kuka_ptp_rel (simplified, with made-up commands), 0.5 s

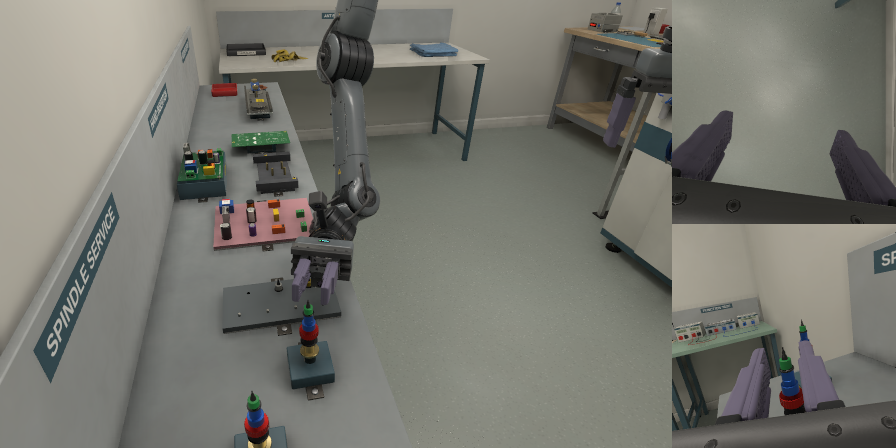R joints -4 15 -3 46 47 37 -135, 432 -547 1033, 85 -51 14, -52 -86 1, 30. L joints 91 1 -109 76 -70 6 -49, 494 -30 1205, 0 -2 -100, -57 -82 2, 94. Torso joints 740. Base. Camera 872 -699 1436, -78 33 -53, 39 92 1

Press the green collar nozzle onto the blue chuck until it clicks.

R: PTP_REL {A1 -22.70, A2 17.84, A3 -10.60, A4 41.78, A5 -2.74, A6 -44.15, A7 -2.36}
R: GRIP(94.0)
L: PTP_REL {A1 0.01, A2 0.06, A3 -0.04, A4 -0.01, A5 0.00, A6 -0.01, A7 -0.07}
